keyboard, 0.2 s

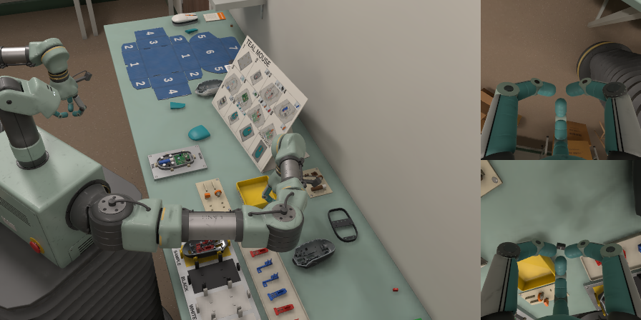R 141 1119 949, 0 100 0, -59 0 -81, 11, tips 0 -15 133, 11 8 132, -10 5 131. L -556 1041 1277, 0 100 0, 94 0 -33, 18, tips 0 17 133, 14 -9 133, -15 -9 132. Base. Camera 1175, 1 70 72, 100 -1 0

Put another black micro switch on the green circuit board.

R> a40 r1 w34 e8 x11 index 0 -1 0
